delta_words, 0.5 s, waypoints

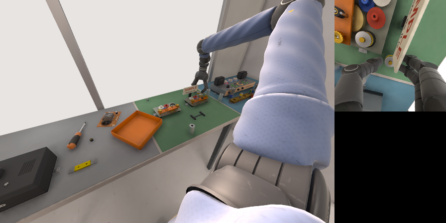R 278 452 891, 0 100 0, -68 0 73, 38, tips 0 -31 177, 15 29 178, -15 29 178. Base. Head -40 37. Camera 487, 0 61 80, 100 0 0

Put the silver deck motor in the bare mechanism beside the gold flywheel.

R up 1 near 1 close 19t500510500i500490500m500490500 B500500499 E500500
